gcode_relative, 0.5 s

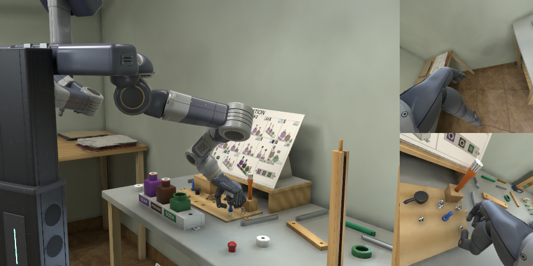R 442 -357 34, 0 0 -100, 39 -92 0, 12, tips 17 28 106, 18 66 107, 6 44 74, -10 40 66, -21 39 59. L 543 458 329, 0 0 -100, -100 0 0, 96, tips 15 12 123, 21 -106 124, 4 -106 125, -13 -107 122, -28 -104 102. Base. Camera -936 -930 564, 88 44 -17, 45 -89 0

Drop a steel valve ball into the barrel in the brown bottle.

T1 G91 G1 X-0.2 Y-0.2 Z-24.3
